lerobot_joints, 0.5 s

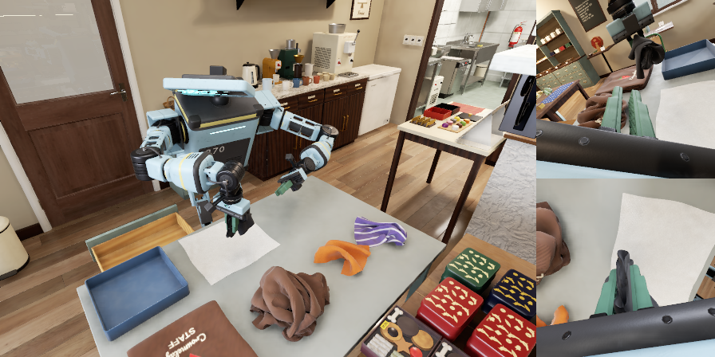R joints 120 28 -90 71 95 -97 103, 597 -199 998, -6 -2 -100, -86 -50 6, 13. L joints 91 48 -82 112 -152 0 -174, 540 31 1030, 45 -89 -5, -72 -33 -61, 11. Torso joints 425. Base. Camera 1312 -496 1649, -73 45 -51, 52 85 0
{"right_j1.pos": 120.0, "right_j2.pos": 28.1, "right_j3.pos": -90.5, "right_j4.pos": 71.2, "right_j5.pos": 95.0, "right_j6.pos": -96.6, "right_j7.pos": 103.4, "right_grip.pos": 12, "left_j1.pos": 91.4, "left_j2.pos": 48.0, "left_j3.pos": -81.8, "left_j4.pos": 112.3, "left_j5.pos": -151.9, "left_j6.pos": 0.2, "left_j7.pos": -173.5, "left_grip.pos": 10, "t1.pos": 424.6, "forward.pos": 0.0, "left.pos": 0.0, "turn_left.pos": 0.0}

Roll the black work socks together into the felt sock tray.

{"right_j1.pos": 119.4, "right_j2.pos": 38.3, "right_j3.pos": -90.7, "right_j4.pos": 72.9, "right_j5.pos": 93.6, "right_j6.pos": -100.3, "right_j7.pos": 91.6, "right_grip.pos": 8, "left_j1.pos": 91.3, "left_j2.pos": 48.0, "left_j3.pos": -81.8, "left_j4.pos": 112.3, "left_j5.pos": -151.9, "left_j6.pos": 0.2, "left_j7.pos": -173.5, "left_grip.pos": 10, "t1.pos": 424.6, "forward.pos": 0.0, "left.pos": 0.1, "turn_left.pos": 0.0}
